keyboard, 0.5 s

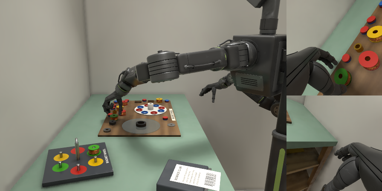R 387 417 1406, -35 93 -3, -58 -20 79, 81, tips 13 -10 103, 18 89 104, 3 90 105, -11 90 102, -24 88 86. L -141 383 1066, 0 100 0, 93 0 -36, 47, tips 13 -9 105, 20 -69 106, 5 -69 105, -8 -34 55, -18 -33 50. Base. Camera 430, 0 27 96, 100 1 0

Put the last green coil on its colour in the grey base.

L> f12
